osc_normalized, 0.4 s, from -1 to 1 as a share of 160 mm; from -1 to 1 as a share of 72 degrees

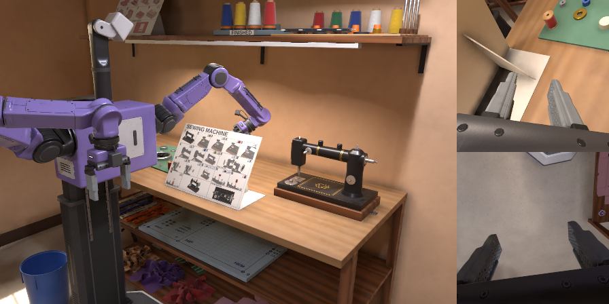R 368 -211 1035, 0 0 -100, 0 100 0, 94. L 129 585 963, -52 -64 -57, -29 76 -59, 45. Base. Camera 1243 -772 1445, -60 74 -29, 78 63 1

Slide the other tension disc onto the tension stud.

[0.000, 0.000, 0.000, 0.000, 0.000, 0.000, -1.00, -0.311, -0.082, -0.192, 0.029, 0.097, 0.322, 0.05, 0.000, 0.000, 0.000]
